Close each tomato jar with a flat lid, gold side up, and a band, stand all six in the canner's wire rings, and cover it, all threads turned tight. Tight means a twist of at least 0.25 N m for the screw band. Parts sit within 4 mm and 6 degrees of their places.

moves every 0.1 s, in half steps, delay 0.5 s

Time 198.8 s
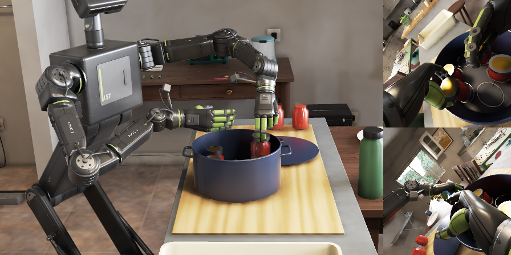C519 R521648719568508573573501432086t515496625i521598626m504597625r487598622l472598606e416668654 L554666704499600504510496599050t516487624i524421625m506421625r490457556l478458551e530606794

L496528498e500512496
L496522500e500508496
L496512500e500506496
L497504501
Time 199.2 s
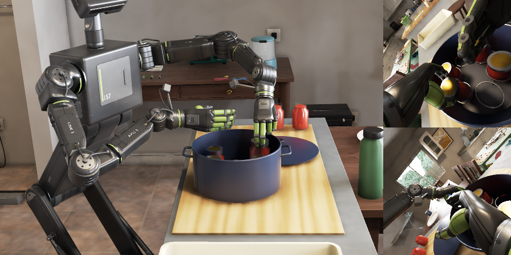C519 R521648719568508573573501432086t515496625i521598626m504597625r487598622l472598606e416668654 L554672705500600502510498600050t516486624i524421625m506421625r490457556l478458551e531608795

L497502501
hold
hold
Lt502481497i498509499m500509498
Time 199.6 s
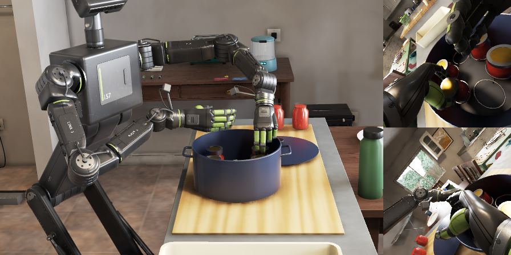C519 R521648719568508573573501432086t515496625i521598626m504597625r487598622l472598606e416668654 L554678705500600502510498600050t514487624i524421625m506421625r490457556l478458551e531611795

Lt500499500i500500501m500500501
Lt500502500i500498500m500498500
Lt500503500i500496500m500496500
Lt500509499i500490499m500490499r500501502l500501501
Lt501508500i499490500m500491500r500503503l500501504
Lt501503500i499496500m500496500r500502506l500501503
Lr500501504l501501505
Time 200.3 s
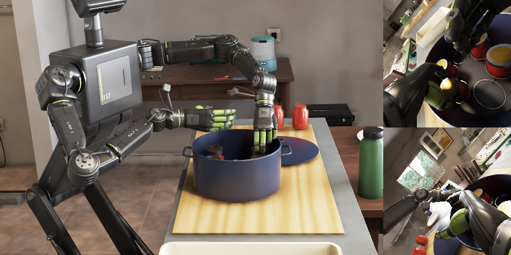C519 R521648719568508573573501432086t515496625i521598626m504597625r487598622l472598606e416668654 L554678705500600502510498600052t514488624i524421625m506421625r490457556l478458551e531612794

L496482500t500497500i500502500l500500503
L497458501m500501500r500500502l500500503
L501432507498498499500t500495500i500502500m500502500r500500504l501501503
L507414518500492500500t501491500i500504500m500504499r500500502l501501501e495456522
